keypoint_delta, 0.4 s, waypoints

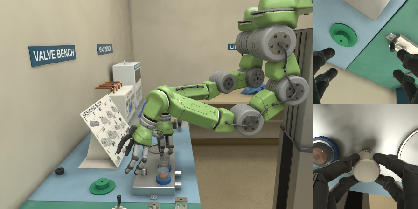R 21 473 995, -1 100 0, -16 0 99, 19, tips 19 -16 147, 18 19 146, -18 19 146, -18 -16 146. L -118 406 787, -49 87 -2, 39 20 -90, 96, tips 18 56 147, 18 -56 147, -18 -56 146, -18 56 146. Base. Camera 1407, -1 25 97, 100 3 0

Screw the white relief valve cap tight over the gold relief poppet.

R500502500491500515509500486t499512495i502484494m502483494r502515494 L500500500501501496498500504t500499500i500500500m500500500r500500500 B500500500
